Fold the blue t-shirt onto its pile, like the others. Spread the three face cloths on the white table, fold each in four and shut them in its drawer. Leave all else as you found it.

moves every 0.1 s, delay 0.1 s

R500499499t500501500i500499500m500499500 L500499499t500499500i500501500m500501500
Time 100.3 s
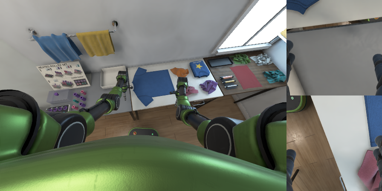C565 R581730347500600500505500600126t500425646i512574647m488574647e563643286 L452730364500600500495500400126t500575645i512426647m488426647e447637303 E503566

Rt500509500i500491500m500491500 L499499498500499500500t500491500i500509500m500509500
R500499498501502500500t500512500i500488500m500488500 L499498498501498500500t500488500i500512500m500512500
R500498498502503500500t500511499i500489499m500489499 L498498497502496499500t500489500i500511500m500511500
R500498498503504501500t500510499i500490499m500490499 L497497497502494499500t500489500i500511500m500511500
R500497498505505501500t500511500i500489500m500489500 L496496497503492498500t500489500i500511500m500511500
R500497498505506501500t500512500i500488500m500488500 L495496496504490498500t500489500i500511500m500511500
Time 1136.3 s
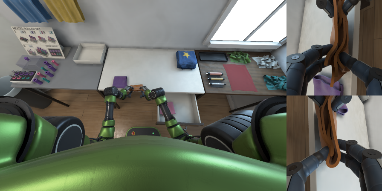C565 R495690354449550570502419558004t500487646i512509647m488507647e555652245 L472690354555550567498581441005t500514643i512492645m488492646e443651241 E500566

R503483488493500500500 L502483488494500500500
R503486488493500500500 L503486488494500500500
R503490488494500500500 L504490488494501500500
R505493487495500500500 L505493487495501500500
R507495486496500500500 L507495487496500500500
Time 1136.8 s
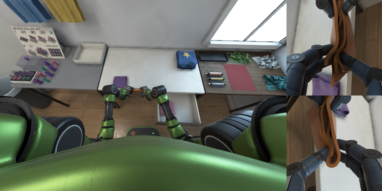C565 R496684348449556565502425566004t500487646i512509647m488507647e556652244 L473684349555556562498575434004t500514643i512492645m488492646e443651241 E500566

R510496486496499500500 L510497486496500500500
R513497485497499500500 L512497485497500500500
R515498485497500501500 L514497485497500500500
R516498485497500501500 L516498485497500500500
R517498487496500500500 L517498487497500500500
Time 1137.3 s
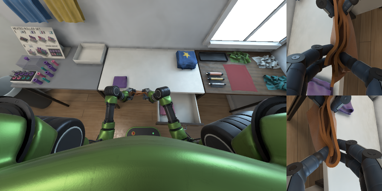C565 R501683342449559562502429570004t500487646i512509647m488507647e557651240 L478683343555560559498571430004t500514643i512492645m488492646e442651238 E500566

R518498488 L517499488497500500500
R517499490497500500500 L517499490497500500500
R517500491497500500500 L517500491497501500500
R517500492 L516500492
R517500493498501500500 L516500493498500500500
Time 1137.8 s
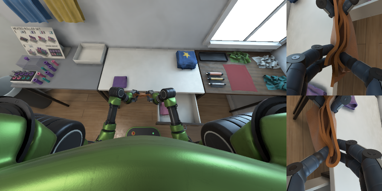C565 R509682337448562559502432574004t500487646i512509647m488507647e557651235 L486682338555562556498568427004t500514643i512492645m488492646e440651236 E500566

R515500494 L515500494
R514500495 L514500495499500500500
R513501496499500499500 L512500496499501500500
R511501497 L510500497
R509500498499500500500 L508500497499500500500
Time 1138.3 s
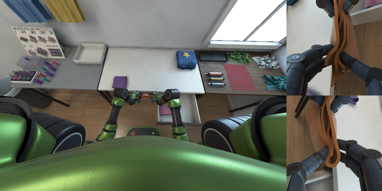C565 R515683335449563558502434575004t500487646i512509647m488507647e556650232 L493683336554564555498566425004t500514643i512492645m488492646e439651237 E500566

R507500498499500500500 L506500498
R505500499 L504500498
L502500499
hold
hold
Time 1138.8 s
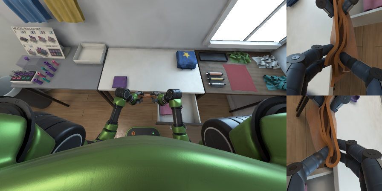C565 R518683335449564557502434575004t500487646i512509647m488507647e555650232 L495683336554564554498566425004t500514643i512492645m488492646e439651238 E500566

hold
hold
hold
hold
hold
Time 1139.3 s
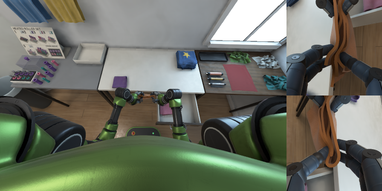C565 R518683335449564557502434575004t500487646i512509647m488507647e555650232 L495683336554564554498566425004t500514643i512492645m488492646e439651238 E500566

hold
hold
hold
B500499500
B500492500
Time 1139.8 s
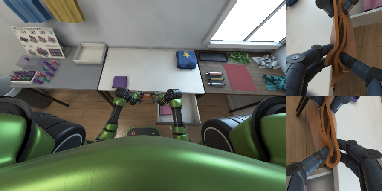C565 R518683335449564557502434575004t500487646i512509647m488507647e555650232 L495683336554564554498566425004t500514643i512492645m488492646e439651238 E500566

B500482500
B500472500
B500462499
B500454499
B501447499
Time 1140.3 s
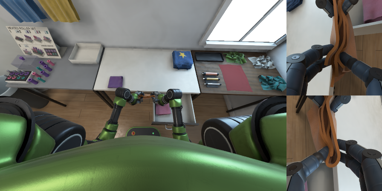C565 R519683335449564557502434575004t500487646i512509647m488507647e554650232 L496683336555564554498566425004t500514643i512492645m488492646e437651238 E500566

B501442499
B500438499
B500436499
B501435499
B501437499
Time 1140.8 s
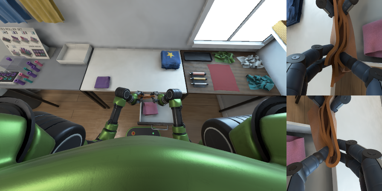C565 R518683335449564557502434575004t500487646i512509647m488507647e552650232 L495683336554564554498566425004t500514643i512492645m488492646e435651238 E500566

B500440499
B500445499
B500451499
B500458499
B500467499
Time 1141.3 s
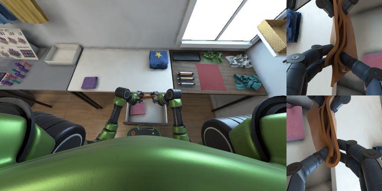C565 R517683335449564557502434575004t500487646i512509647m488507647e552650232 L495683336554564554498566425004t500514643i512492645m488492646e435651238 E500566

B500477500
B500488500
hold
hold
hold
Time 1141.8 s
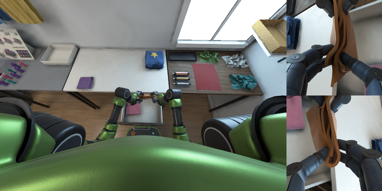C565 R517683335449564557502434575004t500487646i512509647m488507647e554650232 L494683336554564554498566425004t500514643i512492645m488492646e438651238 E500566

hold
hold
R503501500 L503501500
R502502500 L502502500
R503504501 L503504501
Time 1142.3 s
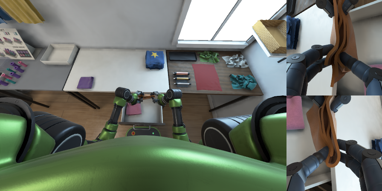C565 R518683335449564557502434575004t500487646i512509647m488507647e555650232 L495683336554564554498566425004t500514643i512492645m488492646e438651238 E500566

R504505502 L503505502
R506508503 L505507503
R507510504499499500500 L506509503499499500500
R508512504 L508512503
R508513504 L508513503
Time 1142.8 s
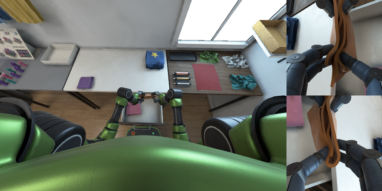C565 R520687337448564557502435576004t500487646i512509647m488507647e554650233 L498687337554564554498565424004t500514643i512492645m488492646e439651240 E500566

R508515504499500500500 L507515504499500500500
R508516504 L507517504
R507517504 L506518504
R505519504 L504519503
R504520504499499500500 L503519503
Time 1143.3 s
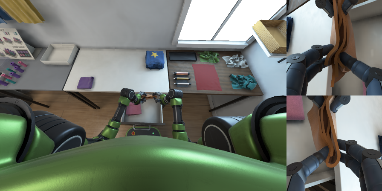C565 R524694339448565556502435576004t500487646i512509647m488507647e553651235 L501695339554565554498565424004t500514643i512492645m488492646e440652242 E500566

R503520503 L503520503
R503520503 L502520503
R503520503 L502520503
R503520503 L502520503
R502521502 L501521502
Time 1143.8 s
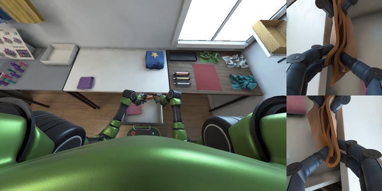C565 R525704341447565555501436577004t500487646i512509647m488507647e553651238 L502704341554565554498565424004t500514643i512493645m488492646e441652244 E500566

R501520500 L500520500499499500500
R501519499 L500519498
R501518495499501499500 L500518495498500500500
R500518491498501499500 L499517491498500500500
R500518487497500500500 L499517488497500500500
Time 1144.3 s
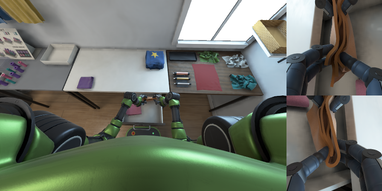C565 R526713341448565555501436577004t500487646i512509647m488507647e553651239 L503713341554566553499563423004t500514643i512493645m488492646e441652246 E500566

R500517486497500500500 L499517486497500501500
R500516485496500500500 L499516485497500501500
R500515486496500500500 L499516485496500500500
R500515486496500500500 L499516485496500500500
R500515485496500500500 L499515486496500500500
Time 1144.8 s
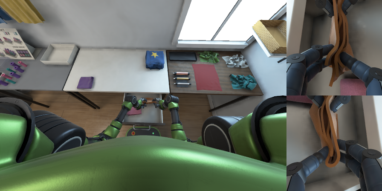C565 R525721335448568551501441580004t500487646i512509647m488507647e553651237 L503721335553568550499559420004t500514643i512493645m488492646e440652245 E500566

R500515485496500500500 L499514485496500500500
R500514484496500500500 L499514484496500500500
R500513483497500500500 L499513483497500500500
R500513483497500500500 L499513483497500500500
R500511483497500500500 L499511484497500500500
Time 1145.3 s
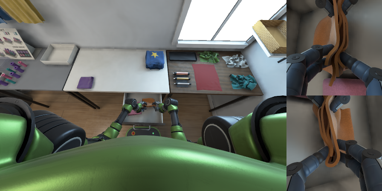C565 R525728328448571547501445584004t500487646i512509647m488507647e553651235 L502728328553571546499555416004t500514643i512493645m488492646e440652243 E500566

R500509485497500500500 L499509484497500500500
R500507486497500500500 L499507485497500500500
R500506487 L499506487
R500505488498500500500 L500505489498500500500
R500504490 L500504490
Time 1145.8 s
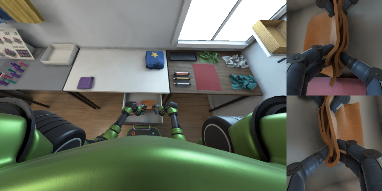C565 R525732322447573544502449586004t500487646i512509647m488507647e553650232 L502732322553573543499552414004t500514643i512493645m488492646e438651241 E500566

R500502492 L499502492498500500500
R500502494499500500500 L499501494
hold
L500500498
hold
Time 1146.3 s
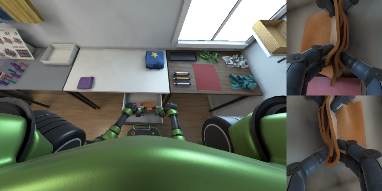C565 R525733319447573543502450586004t500487646i512508647m488507647e553650231 L502733319553574542499550413004t500514643i512493645m488492646e437651239 E500566

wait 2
R501500498 L499500498
R501501496 L499501496
R500501495 L500502495
R500502494 L500502494
R500502494 L500502494
R501502494 L499501495
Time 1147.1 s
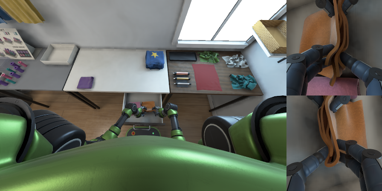C565 R525734318447573543502450586004t500487646i512508647m488507647e553650230 L502734318553574542499550413004t500514643i512493645m488492646e437651239 E500566

hold
L499500498
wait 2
Rt500523487i500483491m500483491 Lt500483492i500512494m500513493
R500499499t500505495i500500497m500501497 L499500498t500498498i500497499m500497498
R500499498t500485499i500520500m500520500 L499499497t500516502i500479502m500479501
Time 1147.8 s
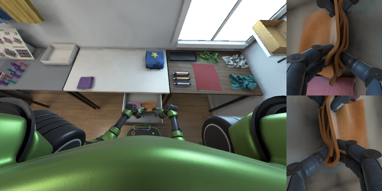C565 R525735316447573543502450586004t500487646i512509647m488507647e552649229 L502734317553573542499550413005t500514643i512492645m488492646e436651238 E500566

R500499496t500478500i500521500m500522500 L499499496t500522502i500474501m500474501
R500499496t500476501i500525500m500527501 L500499496t500523502i500474500m500476501
R499499495t500487501i500514500m500515500 L500499495t500511501i500487500m500488500
R499498495t500496500i500507500 L500498495t500503500i500496500m500496500
R500498495499500500500i500501500m500501500 L500498495
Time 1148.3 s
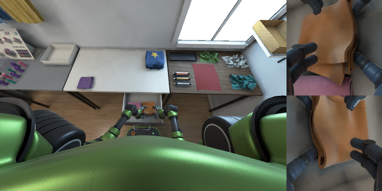C565 R525734315448573543502450587055t500463646i512535647m488535647e552649228 L502734315553574542499550413056t500537645i512464646m488465646e436651237 E500566

R500498496t500501500 L500498496499500500500
R500498496 L500498496
R500498496499500500500 L500497496
R500497496 L500497496499500500500
R500497496499500500500 L500498496
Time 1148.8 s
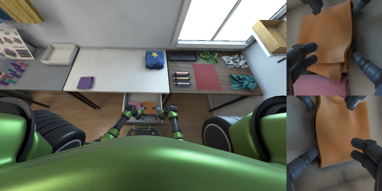C565 R525734313448574542502451587055t500463646i512536647m488535647e552649226 L502733313553574541499549413055t500537645i512464646m488465647e435650236 E500566

R500497496499500500500 L500498496498500500500
R500498496498500500500 L500498496
R500498497 L500497496498500500500
R500498497498500500500
R500498498 L500498498499500500500
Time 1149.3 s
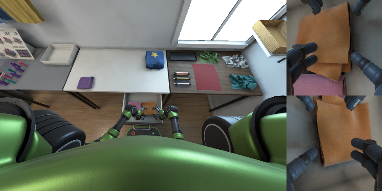C565 R525733311448575541502453588055t500463646i512536647m488535647e552649225 L502732312553575539499547412055t500537645i512465646m488465647e435650235 E500566

R500498498 L500498498499500500500
hold
hold
hold
R500496500 L500498499
R500492500 L501495499
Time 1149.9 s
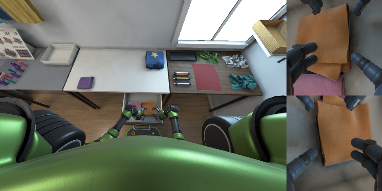C565 R525732311448575540502454589055t500463646i512536647m488535647e552649225 L502732311553576538499546411055t500537645i512465646m488465647e435650235 E500566

R501486502501500500500 L501492499
R502481504502500500500 L501490499
R503478505502500500500 L502490500
R503477507502500500500 L503492501
R504476508503500500500 L504494504
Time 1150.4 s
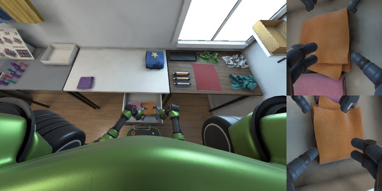C565 R526726312448575541502453588055t500463646i512536647m488535647e552648223 L503729311553576538499546411055t500537645i512465646m488465647e434650234 E500566

R505477510504500500500 L504495507
R506478510504499500500 L504496510
R507478512504499500500 L504497512
R508479513504500500500 L504499513
R508479514504500500500 L504500513
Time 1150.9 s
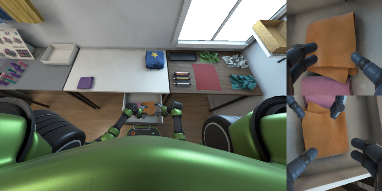C565 R528715317447573544501448586055t500463646i512536647m488535647e551648223 L504727314553576538499546411055t500537645i512465646m488465647e435651237 E500566

R508481514504500500500 L503501511
R508483514504500500500 L502502509
R507487512 L501501507
R505491508502500500500 L501502505
R503495504
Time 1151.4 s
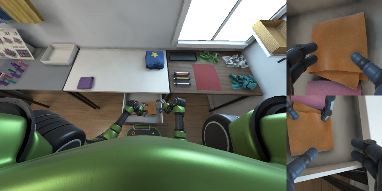C565 R532707323448570549501443582055t500463646i512536647m488535647e550649226 L506727319553576538499546411055t500537645i512465646m488465647e438651241 E500566

hold
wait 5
R499499500
hold
hold
hold
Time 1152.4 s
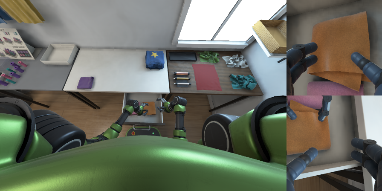C565 R533706325448569549501443582055t500463646i512536647m488535647e550649227 L506728320553576538499546411055t500537645i512465646m488465647e438651242 E500566

R500500499 L500500500
L500502500
L501503500
L501505500
L501505500
L500506500
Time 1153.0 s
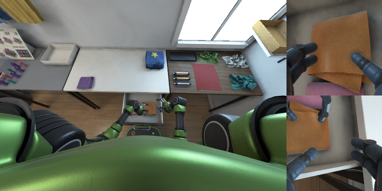C565 R533706325448569549501443582055t500463646i512536647m488535647e550649227 L506729321553576538499546411055t500537645i512465646m488465647e439652242 E500566

L499505500
L498504500
L497502499
L497501499
L496500499
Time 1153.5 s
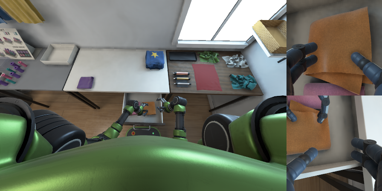C565 R533706325448569549501443582055t500463646i512536647m488535647e550649227 L506731321553576538499546411055t500537645i512465646m488465647e439652243 E500566

L495500500
L494499500
L495499500
L496499499
L497500500
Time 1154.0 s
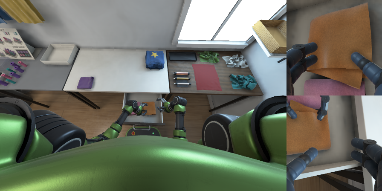C565 R533706325448569549501443582055t500463646i512536647m488535647e550649227 L504731321553576538499546411055t500537645i512465646m488465647e439652242 E500566

L498500500
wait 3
L500500499
hold
L499501499
hold
L498500500
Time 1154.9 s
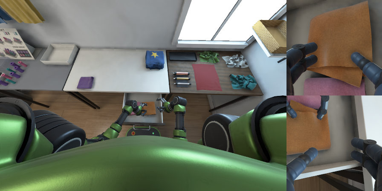C565 R533706325448569549501443582055t500463646i512536647m488535647e550649227 L503731321553576538499546411055t500537645i512465646m488465647e439651242 E500566

L498499500
L497499500
L495500500
L494500500
L495500500
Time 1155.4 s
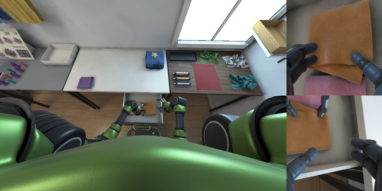C565 R533706325448569549501443582055t500463646i512536647m488535647e550649227 L501731321553576538499546411055t500537645i512465646m488465647e439651242 E500566

L496499500
hold
hold
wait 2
L500498500
L501497500
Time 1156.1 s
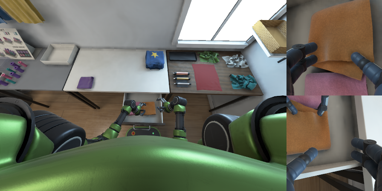C565 R533706325448569549501443582055t500463646i512536647m488535647e550649227 L500731321553576538499546411055t500537645i512465646m488465647e439651241 E500566

L502496499
L503497499
L505498499
L507499500
L509499499
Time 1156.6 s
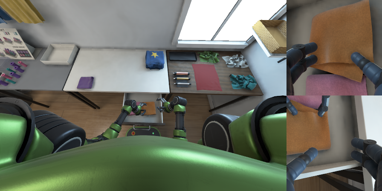C565 R533706325448569549501443582055t500463646i512536647m488535647e550649227 L502730321553576538499546411055t500537645i512465646m488465647e439651241 E500566

L509500499
L507501499
L504503499
L502504499
L501504499
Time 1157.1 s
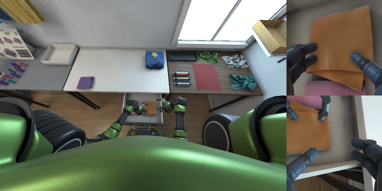C565 R533706325448569549501443582055t500463646i512536647m488535647e550649227 L505731321553576538499546411055t500537645i512465646m488465647e439652243 E500566

L500502499
L499501499
L497500500
L495500500
L494500500
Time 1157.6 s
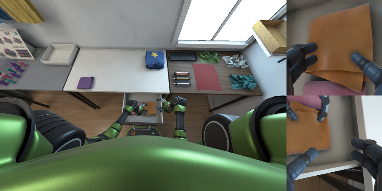C565 R533706325448569549501443582055t500463646i512536647m488535647e550649227 L504732321553576538499546411055t500537645i512465646m488465647e439652243 E500566

L494500500
L495499500
L496499500t500499500
L496500500
hold
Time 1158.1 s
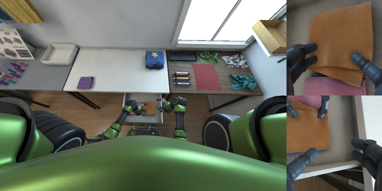C565 R533706325448569549501443582055t500463646i512536647m488535647e550649227 L502732322553576538499546411055t500536645i512465646m488465647e439652243 E500566

hold
hold
R499498500t500498500i500501500m500502500 L500497499t500502501i500499500m500498500
R499496501501500500500 L500495499
R498494502 L500492499t500502500
R497493504i500501500 L500489500i500499500
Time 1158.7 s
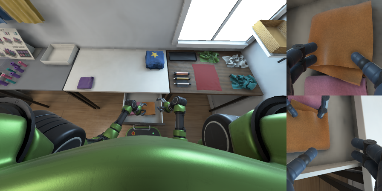C565 R533705325448569549501443582056t500462646i512536647m488536647e550649227 L502731322553576538499546411056t500537646i512464646m488464647e439651242 E500566

R495491506502500500500 L500485500
R493489507 L500481500
R491489508502500500500 L498477501502500500500
R489488510502500500500 L496474503504500500500
R488488511503500500500 L493471506505500500500
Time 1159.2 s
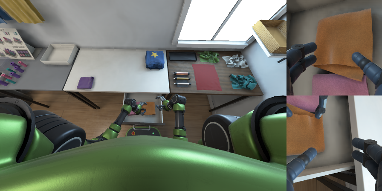C565 R530702328448568551501441581058t500462646i512537647m488537647e551649228 L502724322553575539499546411058t500538646i512464646m488463647e438651240 E500566

R487488512503500500500 L490470510506500500500
R486489512503500500500 L486469514506500500500
R485490512 L484469516506500500500
R484491512502500500500 L482470518506500500500
R482491513503500500500 L482472518506500500500
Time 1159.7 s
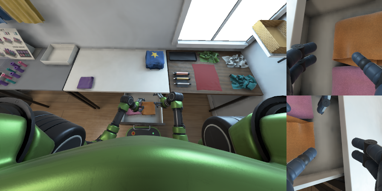C565 R524697334448566554501438578058t500462646i512537647m488537647e553650231 L497710327553572545499554416058t500538646i512464646m488463647e438651237 E500566

R480491514 L482474519506500500500
R478491515502500501500 L481475519506500500500
R476491516502500501500 L479476521506500500500
R474491517503500500500 L477478523505500500500
R473491517503500500500 L476479524505500500500
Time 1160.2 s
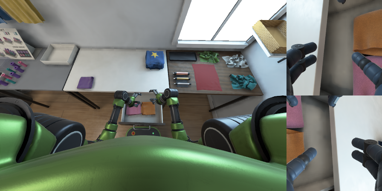C565 R515693341448564556501435576058t500462646i512537647m488537647e555651237 L488698336553567551499561421058t500538646i512464646m488463647e440651237 E500566

R473492517 L476481525505500500500
R475493515502500500500 L478484522505500500500
R478495513 L481487520504500500500
R483496510 L485491514503500500500
R488497507501499501500 L489493510
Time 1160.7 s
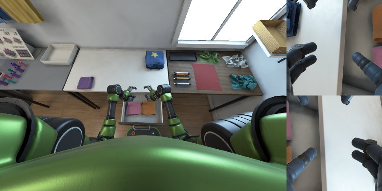C565 R503690348448563558501433574058t500462646i512537647m488537647e554652246 L478690347554563555498567425058t500538646i512464646m488463647e442652243 E500566

R493498503 L494496505502499500500
hold
hold
hold
hold
